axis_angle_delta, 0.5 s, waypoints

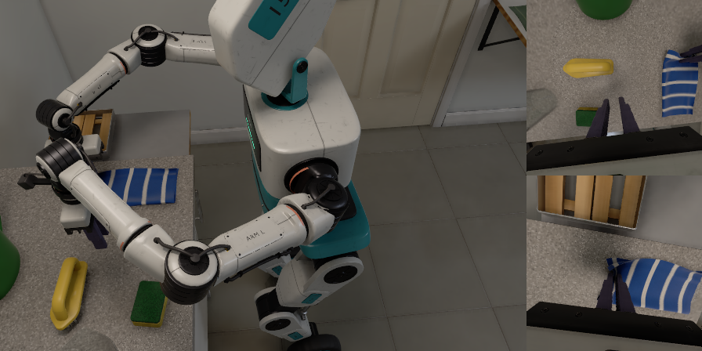R 564 -100 18, -5 0 -100, -99 10 5, 7. L 510 155 141, 0 0 -100, -10 -99 0, 23. Base. Camera 267 755 1021, -12 -61 -78, -98 20 -1

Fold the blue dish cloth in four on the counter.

right position: -2.9 0.2 4.1; rotation: -0.02 -1.00 0.03 3.1; gripper: 0.7
left position: 0.0 0.0 0.0
base: 0.0 0.0 0.0
